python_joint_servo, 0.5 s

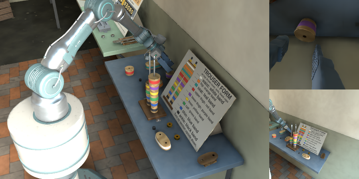R joints -25 53 84 -69 37 111, 749 183 69, 58 -34 -74, 51 86 0, 55. Torso joints 109. Base. Camera -8 -1138 1041, 29 74 -60, 92 -39 -4
arm.servo_j([-0.437, 0.931, 1.467, -1.197, 0.642, 1.941])
arm.gripper.move(0.055)
torso.move(0.109)
base.move(0.000, 0.000, 0.000)

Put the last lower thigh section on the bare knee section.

arm.servo_j([-0.431, 0.959, 1.470, -1.243, 0.620, 1.990])
